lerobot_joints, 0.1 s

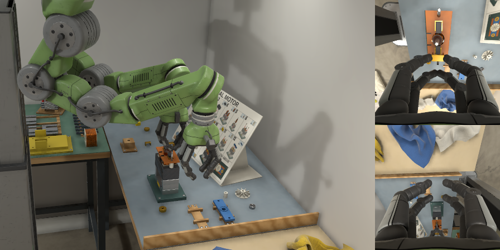R joints 30 -34 92 58 109 161 -101, 391 -376 1075, 0 0 -100, -100 0 0, 20, tips 18 -18 147, 18 18 146, -18 18 147, -18 -18 147. L joints -41 -10 62 61 122 146 -17, 400 -78 1004, 0 0 -100, 100 1 0, 19, tips 18 17 146, 18 -17 147, -18 -5 145, -18 6 145. Torso joints 832. Base. Camera 18 -1387 1703, 28 86 -42, 96 -28 7
{"right_j1.pos": 30.0, "right_j2.pos": -33.6, "right_j3.pos": 92.1, "right_j4.pos": 58.4, "right_j5.pos": 109.1, "right_j6.pos": 160.5, "right_j7.pos": -101.2, "right_grip.pos": 16, "right_thumb_x.pos": 18.3, "right_thumb_y.pos": -18.0, "right_thumb_z.pos": 146.7, "right_index_x.pos": 18.4, "right_index_y.pos": 18.0, "right_index_z.pos": 146.4, "right_middle_x.pos": -18.4, "right_middle_y.pos": 18.0, "right_middle_z.pos": 146.8, "right_ring_x.pos": -18.4, "right_ring_y.pos": -18.0, "right_ring_z.pos": 146.8, "left_j1.pos": -40.8, "left_j2.pos": -10.3, "left_j3.pos": 61.5, "left_j4.pos": 60.7, "left_j5.pos": 121.6, "left_j6.pos": 145.7, "left_j7.pos": -17.1, "left_grip.pos": 15, "left_thumb_x.pos": 18.1, "left_thumb_y.pos": 17.5, "left_thumb_z.pos": 146.3, "left_index_x.pos": 18.4, "left_index_y.pos": -17.1, "left_index_z.pos": 146.7, "left_middle_x.pos": -18.4, "left_middle_y.pos": -5.2, "left_middle_z.pos": 145.4, "left_ring_x.pos": -18.4, "left_ring_y.pos": 5.6, "left_ring_z.pos": 145.4, "t1.pos": 832.1, "forward.pos": 0.0, "left.pos": 0.0, "turn_left.pos": 0.0}

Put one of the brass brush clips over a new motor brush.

{"right_j1.pos": 30.0, "right_j2.pos": -33.6, "right_j3.pos": 92.1, "right_j4.pos": 58.4, "right_j5.pos": 109.1, "right_j6.pos": 160.5, "right_j7.pos": -101.2, "right_grip.pos": 16, "right_thumb_x.pos": 18.3, "right_thumb_y.pos": -18.2, "right_thumb_z.pos": 146.8, "right_index_x.pos": 18.4, "right_index_y.pos": 18.0, "right_index_z.pos": 146.8, "right_middle_x.pos": -18.4, "right_middle_y.pos": 18.3, "right_middle_z.pos": 146.9, "right_ring_x.pos": -18.4, "right_ring_y.pos": -18.3, "right_ring_z.pos": 146.9, "left_j1.pos": -40.9, "left_j2.pos": -9.7, "left_j3.pos": 59.7, "left_j4.pos": 61.2, "left_j5.pos": 122.5, "left_j6.pos": 144.6, "left_j7.pos": -15.6, "left_grip.pos": 3, "left_thumb_x.pos": 18.1, "left_thumb_y.pos": 5.9, "left_thumb_z.pos": 141.8, "left_index_x.pos": 18.4, "left_index_y.pos": 0.6, "left_index_z.pos": 140.3, "left_middle_x.pos": -18.4, "left_middle_y.pos": 8.6, "left_middle_z.pos": 137.9, "left_ring_x.pos": -18.4, "left_ring_y.pos": -7.9, "left_ring_z.pos": 138.9, "t1.pos": 832.0, "forward.pos": -0.1, "left.pos": 0.0, "turn_left.pos": 0.0}
